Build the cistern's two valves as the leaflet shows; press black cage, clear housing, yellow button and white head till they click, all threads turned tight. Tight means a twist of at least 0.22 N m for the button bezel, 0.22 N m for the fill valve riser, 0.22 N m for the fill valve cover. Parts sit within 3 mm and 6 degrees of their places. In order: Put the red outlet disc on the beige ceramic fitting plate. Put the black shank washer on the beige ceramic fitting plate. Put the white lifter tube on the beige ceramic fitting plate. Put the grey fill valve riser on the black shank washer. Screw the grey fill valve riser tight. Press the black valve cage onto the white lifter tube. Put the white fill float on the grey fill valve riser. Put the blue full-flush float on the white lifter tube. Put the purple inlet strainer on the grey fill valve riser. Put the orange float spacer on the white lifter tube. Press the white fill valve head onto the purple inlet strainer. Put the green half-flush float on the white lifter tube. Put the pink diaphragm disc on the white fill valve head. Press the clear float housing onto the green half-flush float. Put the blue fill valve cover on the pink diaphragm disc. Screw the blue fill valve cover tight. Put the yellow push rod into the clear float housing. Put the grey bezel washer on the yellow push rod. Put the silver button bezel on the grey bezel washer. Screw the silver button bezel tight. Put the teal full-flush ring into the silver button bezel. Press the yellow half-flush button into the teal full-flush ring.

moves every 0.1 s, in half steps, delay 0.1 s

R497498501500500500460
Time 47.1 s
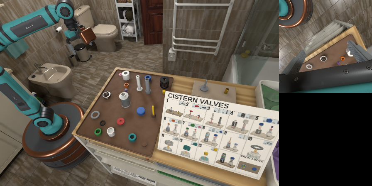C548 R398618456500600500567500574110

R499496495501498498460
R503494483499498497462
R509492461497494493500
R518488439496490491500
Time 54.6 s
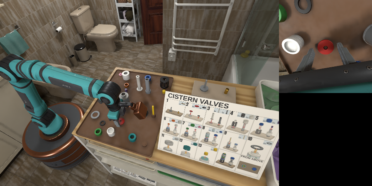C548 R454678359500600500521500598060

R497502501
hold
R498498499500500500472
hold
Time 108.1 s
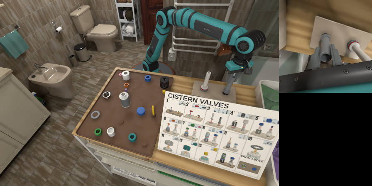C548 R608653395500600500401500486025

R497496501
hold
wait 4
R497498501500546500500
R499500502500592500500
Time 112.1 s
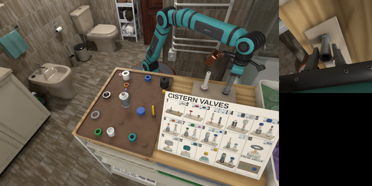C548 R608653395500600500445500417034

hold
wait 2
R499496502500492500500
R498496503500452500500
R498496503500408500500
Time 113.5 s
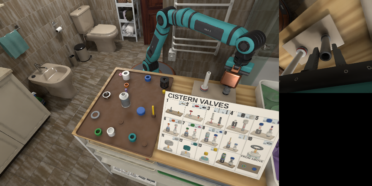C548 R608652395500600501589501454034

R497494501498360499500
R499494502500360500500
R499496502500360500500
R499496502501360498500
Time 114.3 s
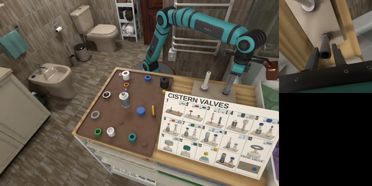C548 R608652395500600500536500593034

R497494501500360500500
R497494501500360500500
R499494502500360500500
R499496502501360498500
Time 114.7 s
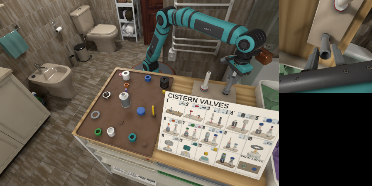C548 R608651395500600500455500589034

R499496502500360500500
R496496502500360500500
R496494502500360500500
R497494501502366501500
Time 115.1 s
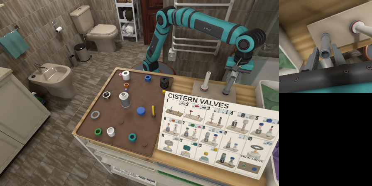C548 R608651395500600500404501527034

R499494502502406501500
R499496502500450500500
hold
hold
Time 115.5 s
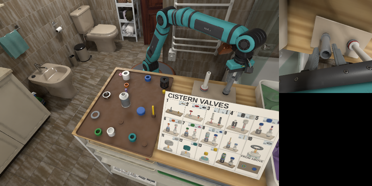C548 R608651395501600500401501485034

hold
R497498501499502502480
hold
R499496502500500500500
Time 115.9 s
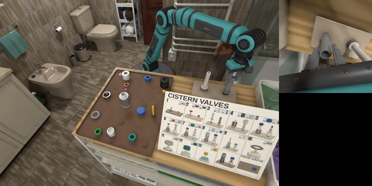C548 R608651395500600500401500485025

hold
R499496502500508500500
R499496502500546500500
R496498502500592500500
R496498502500626500500
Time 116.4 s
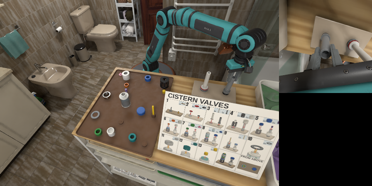C548 R608651395500600500400500499025

R496498502500638500500
R497498501500640500500
R499498502500640500500
R499498502500640500500
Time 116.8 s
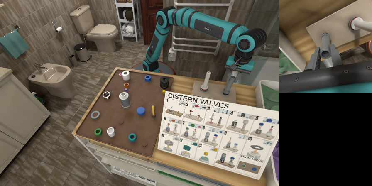C548 R608651395500600500430500571025

R498498503500640500500
R496498502500640500500
R496498502500640500500
R496496502500642500500
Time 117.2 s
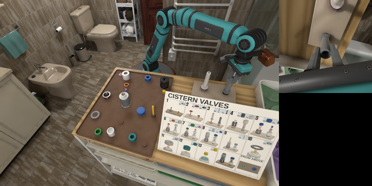C548 R608651395500600500506500600025

R498496503500642500500
R498496503500642500500
R498496503500640500500
R499496502500640500500
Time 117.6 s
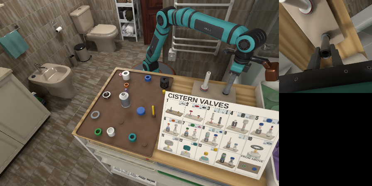C548 R608651395500600500578500562025

R499496502500640500500
R499496502500640500500
R498496503500640500500
R498496503500642500500
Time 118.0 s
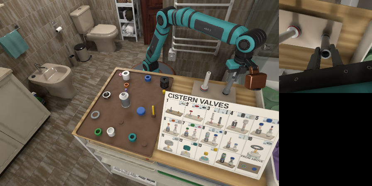C548 R608651395500600500599500484025

R498496503500642500500
R499496502500642500500
R499496502500640500500
R499496502500640500500
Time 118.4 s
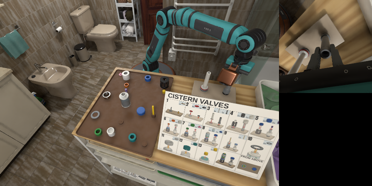C548 R608651395500600500554500416025

R499496502500640500500
R499496502500640500500
R497496501500634500500
R497496501500594500500
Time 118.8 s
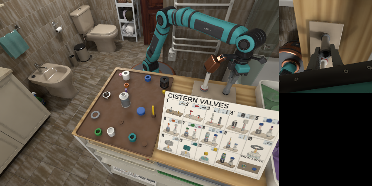C548 R608651395500600500484500401025

R497496501500550500500
hold
hold
hold
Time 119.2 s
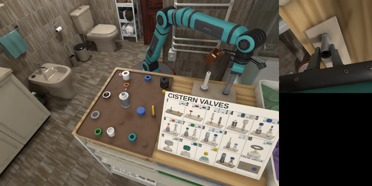C548 R608651395500600500445500417025

R498496503500500500510
R498496503500500500509
R498496503500492500500
R497498501500454500500
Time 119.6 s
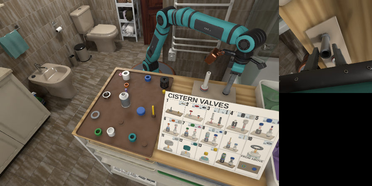C548 R608651395500600500445500417034

R497498501500408500500
R497498501500374500500
R499496502500362500500
R498496503500360500500
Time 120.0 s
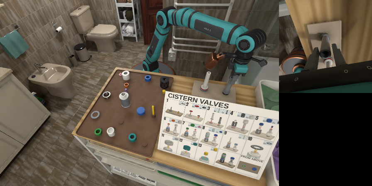C548 R608651395500600500494500400034

R498496503498360499500
R496498502498360499500
R496496502498360499500
R497498501500358500500
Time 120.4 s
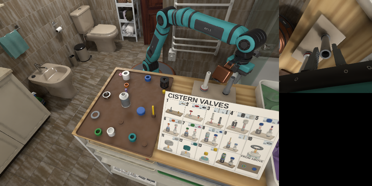C548 R608651395500600500570500429034

R499496502500358500500
R499498502498358499500
R498496503498360499500
R496496502499360497500
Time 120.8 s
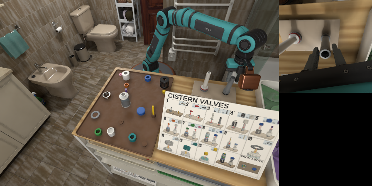C548 R608651395500600500600500505034

R497496501501360498500
R497498501501360498500
R497498501500360500500
R498496503500360500500
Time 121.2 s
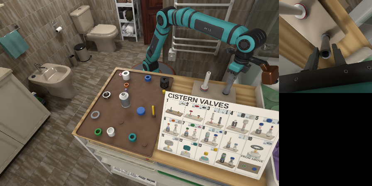C548 R608651395500600500564500577034

R499496502500360500500
R497496501501358498500
R497498501501358498500
R496496502501360498500
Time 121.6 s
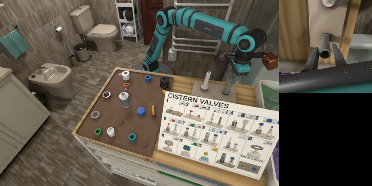C548 R608651395500600500496500600034

R498496503500360500500
R499496502500360500500
R497498501500360500500
R497498501500360500500
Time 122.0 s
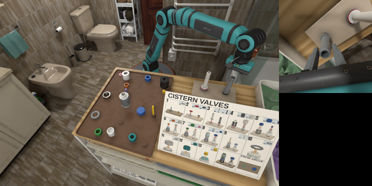C548 R608651395500600500423500564034

R497498501500366500500
R499496502500406500500
R499496502499450502500
hold
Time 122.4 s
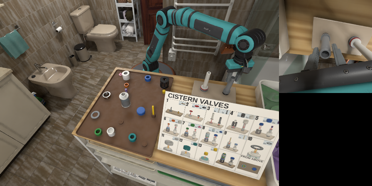C548 R608651395501600500401501488034

hold
hold
R497498501500502500480
hold
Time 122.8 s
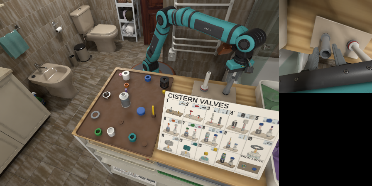C548 R608651395500600500401500485034

hold
hold
R499496502500508500500
R498498503500546500500
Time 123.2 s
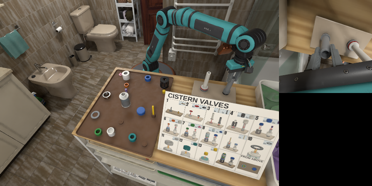C548 R608651395500600500401500486025

R498498503500590500500
R497498501501624498500
R497498501501638498500
R496498502501640498500
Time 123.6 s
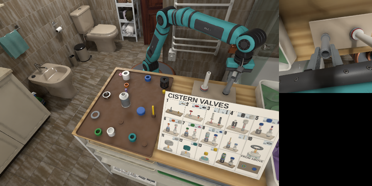C548 R608651395500600500411500546025

R498498503501642498500
R498498503501640498500
R499498502501640498500
R499498502500640500500
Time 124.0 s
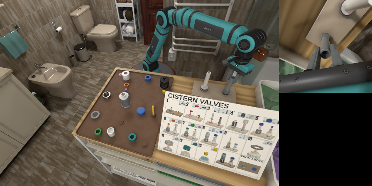C548 R608651395500600500475500597025

R499498502500642500500
R498498503498642499500
R496498502498642499500
R496498502498640499500
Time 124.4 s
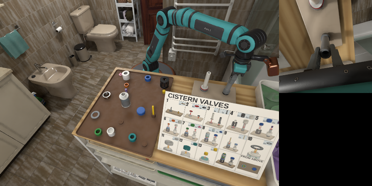C548 R608651395500600500555500583025

R497498501500640500500
R499498502500640500500
R499498502500640500500
R498498503498640499500
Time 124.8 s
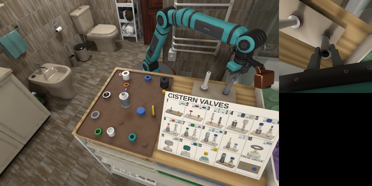C548 R608651395500600501599500515025

R498496503500642500500
R499496502500642500500
R499496502500642500500
R499496502500640500500
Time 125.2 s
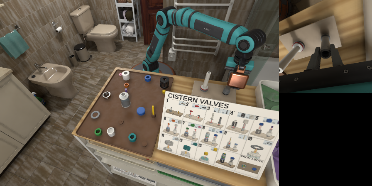C548 R608651395500600500577500436025

R499496502500640500500
R499496502500640500500
R497496501500640500500
R497496501500640500500
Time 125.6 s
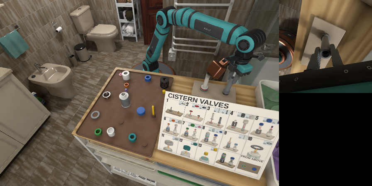C548 R608651395500600500505500400025

R497496501500634500500
R499496502500596500500
hold
hold
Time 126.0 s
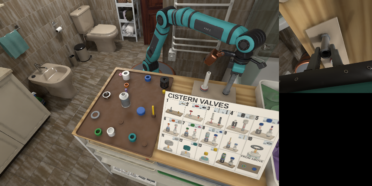C548 R608651395500600500446500416025

hold
hold
R498496503500500500510
R496496502500500500509
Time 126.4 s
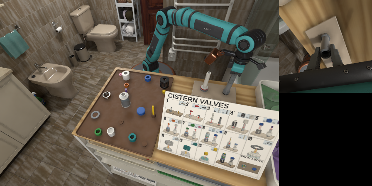C548 R608651395500600500445500417035

hold
R497498501
R499498502500492500500
R499498502500454500500
R497496501500408500500
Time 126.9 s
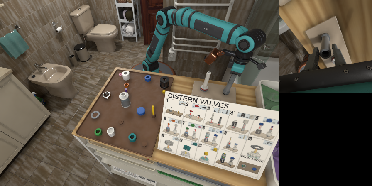C548 R608651395500600500447500415034

R497496501500374500500
R496496502500362500500
R498498503500360500500
R498496503500360500500
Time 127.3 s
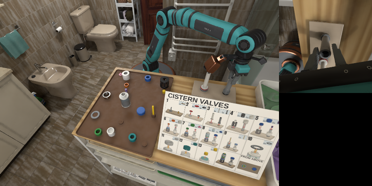C548 R608651395500600500515500401034

R499496502498358499500
R497496501498358499500
R496498502498360499500
R496498502498360499500
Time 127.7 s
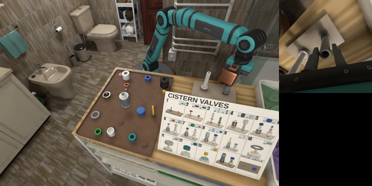C548 R608651395500600500584500445034

R498498503498360499500
R499496502500360500500
R499496502500360500500
R497496501500360500500
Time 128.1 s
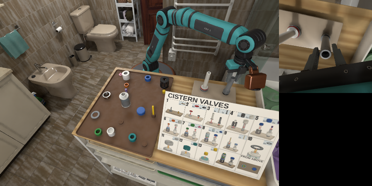C548 R608651395499600500597500525034

R496496502501358498500
R496496502501358498500
R497496501501360498500
R497498501501360498500
